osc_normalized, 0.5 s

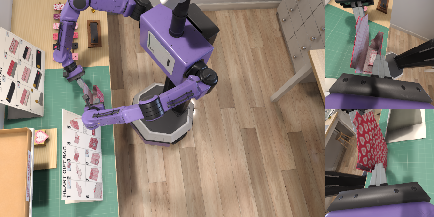R 477 -193 118, -3 77 -63, 92 -23 -31, 0. L 470 -77 145, -46 -56 -69, -86 49 17, 0. Base. Camera 674 524 1638, -29 -23 -93, -78 62 9

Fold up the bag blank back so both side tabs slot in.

[0.067, 0.289, 0.041, -0.032, -0.055, 0.086, 1.00, 0.000, 0.000, 0.000, 0.000, 0.000, 0.000, 1.00, 0.000, 0.000, 0.000]
